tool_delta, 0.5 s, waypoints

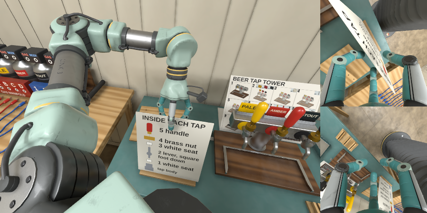R 445 300 -4, 0 100 0, -99 0 -12, 35, tips 0 -25 147, 22 13 147, -22 13 146. L 41 381 350, -5 96 -27, -19 -27 -94, 49, tips 0 33 147, 28 -17 146, -27 -17 146. Base. Head 45 42. Camera 670, 0 67 74, 100 0 0

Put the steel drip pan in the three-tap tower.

R500500500t500500500i500500500m500500500 L500501458502500500501t500500500i501500500m500500500 B500500500
